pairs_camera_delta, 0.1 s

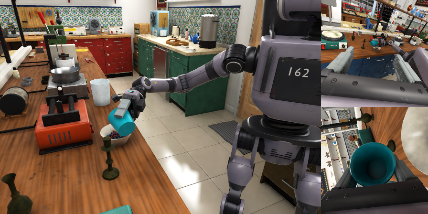R -128 53 699, -26 67 -70, 5 73 68, 75. L 512 -118 463, -98 2 17, 14 -50 86, 94. Camera 457, 1 -91 -42

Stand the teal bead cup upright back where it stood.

R: position x=+4 y=+1 z=-1 rotation rx=+6.0 ry=-5.4 rz=+4.7 grip=-10 | L: position x=+0 y=+0 z=+0
